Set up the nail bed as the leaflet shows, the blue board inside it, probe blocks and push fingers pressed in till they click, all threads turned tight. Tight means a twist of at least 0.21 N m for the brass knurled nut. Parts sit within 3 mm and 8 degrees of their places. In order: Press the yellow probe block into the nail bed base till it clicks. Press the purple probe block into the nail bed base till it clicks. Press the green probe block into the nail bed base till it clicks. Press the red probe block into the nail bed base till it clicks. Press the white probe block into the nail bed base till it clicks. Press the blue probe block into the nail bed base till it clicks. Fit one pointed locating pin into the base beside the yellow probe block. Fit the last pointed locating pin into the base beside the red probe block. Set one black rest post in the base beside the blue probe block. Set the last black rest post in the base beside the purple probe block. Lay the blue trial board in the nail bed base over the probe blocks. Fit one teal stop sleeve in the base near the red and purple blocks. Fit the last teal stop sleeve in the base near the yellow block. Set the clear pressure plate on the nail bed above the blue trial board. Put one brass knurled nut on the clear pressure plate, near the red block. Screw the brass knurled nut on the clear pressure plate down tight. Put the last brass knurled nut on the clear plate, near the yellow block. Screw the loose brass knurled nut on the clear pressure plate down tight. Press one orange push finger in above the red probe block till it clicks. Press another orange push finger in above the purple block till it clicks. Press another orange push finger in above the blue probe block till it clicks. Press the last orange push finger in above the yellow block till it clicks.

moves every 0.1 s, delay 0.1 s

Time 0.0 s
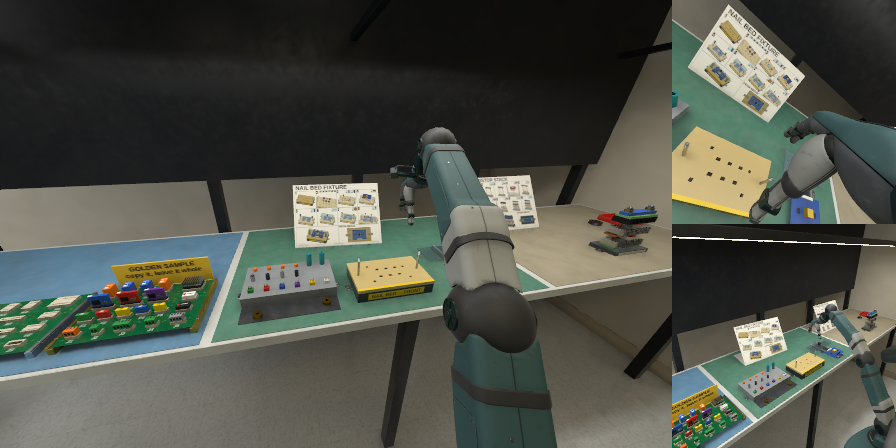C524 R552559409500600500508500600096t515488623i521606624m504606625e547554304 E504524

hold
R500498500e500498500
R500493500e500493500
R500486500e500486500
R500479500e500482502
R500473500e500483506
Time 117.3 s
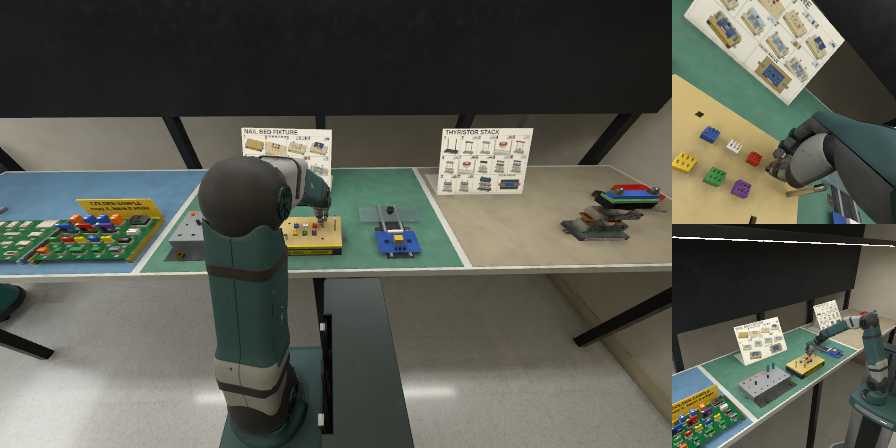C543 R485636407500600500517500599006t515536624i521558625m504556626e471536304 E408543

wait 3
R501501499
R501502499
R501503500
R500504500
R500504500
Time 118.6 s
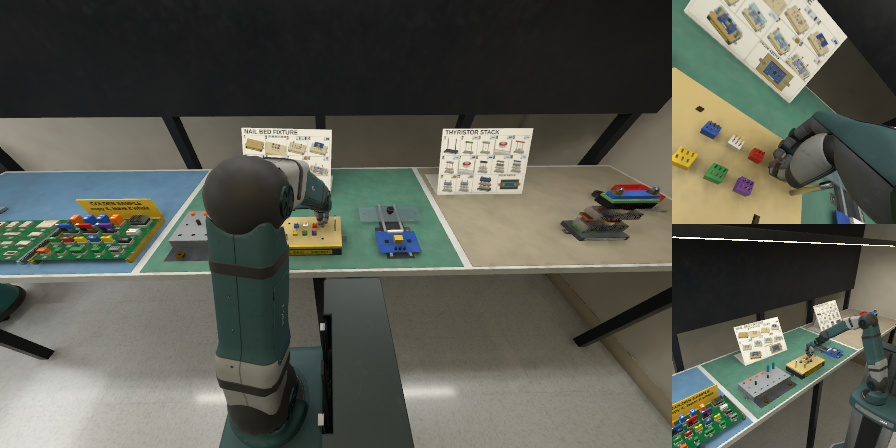C543 R485639407500600500517500599006t515536624i521558625m504556626e472537306 E408543

hold
hold
Rt500504499i500497499
hold
hold
Rt500502499i500499499m500499499
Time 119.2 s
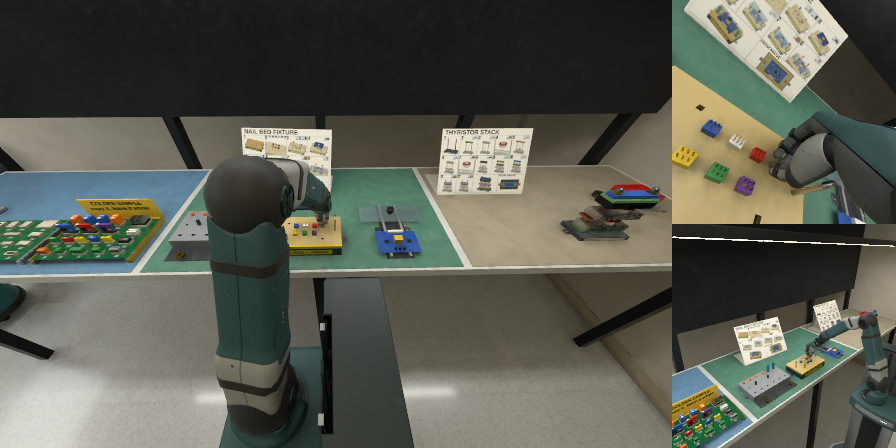C543 R485640407500600500517500599007t515535624i521558625m504556625e472537306 E408543

Rt500501500i499500500m500501500
Rt500498500i500502500m500502500
Rt500496500i500504500m500504500
Rt500492500i500508500m500510500
Rt500494500
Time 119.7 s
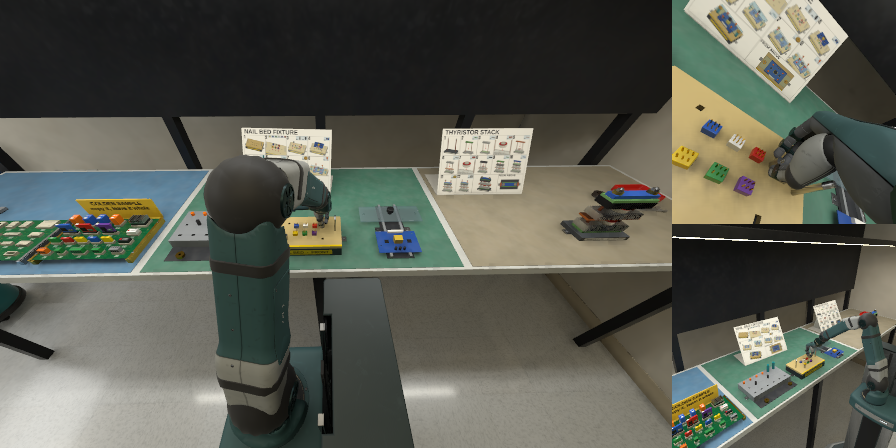C543 R485640407500600500517500599011t515533624i521560625m504558625e472537306 E408543

Ri500504500m500505500
hold
R500494500
R500484500
R493473500500498500500
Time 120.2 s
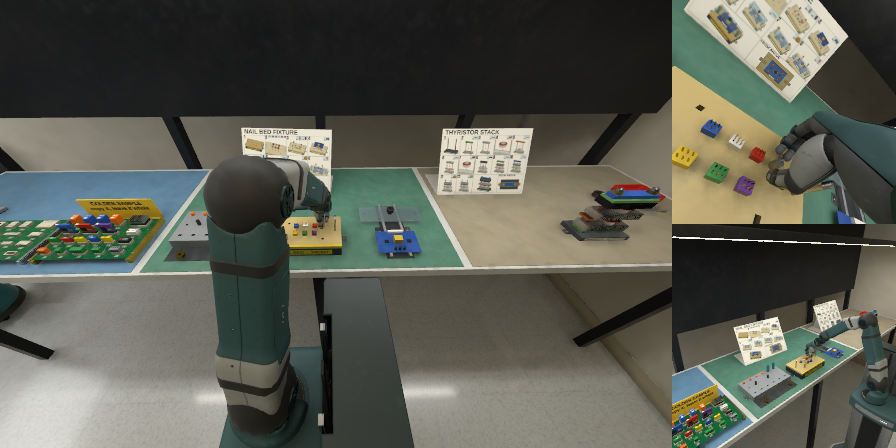C543 R485639407500600500517500599024t515527624i521566625m504567625e472537306 E408543

R480466501500496500500
R465468502500493500500
R453476503500490500500
R446485504499488500500
R442491505499488500500
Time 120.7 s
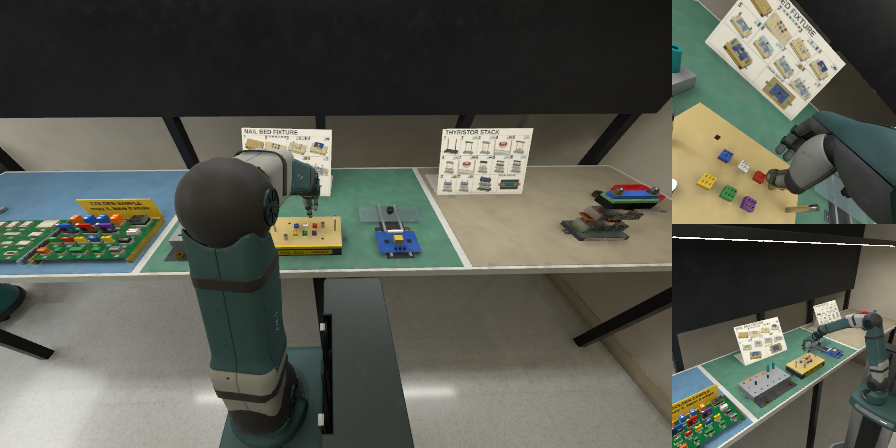C543 R473625408500600501508499600024t515527624i521566625m504567625e468534299 E408543

R441495504500488500500
R440496504500488501500
R439498503500489501500
R439499504500489501500
R439500504500489500500
